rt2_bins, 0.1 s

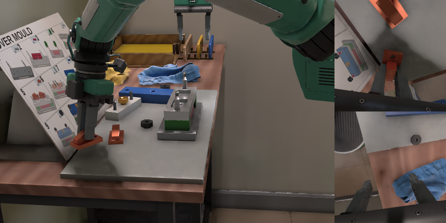R 497 -132 1023, 0 0 -100, 96 28 0, 69. L 527 420 916, 7 18 -98, -93 37 0, 17. Base. Camera -40 1187 1298, 41 -85 -34, -91 -42 -3

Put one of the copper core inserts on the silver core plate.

0 128 128 128 128 128 128 96 128 127 129 129 129 124 255 128 128 128
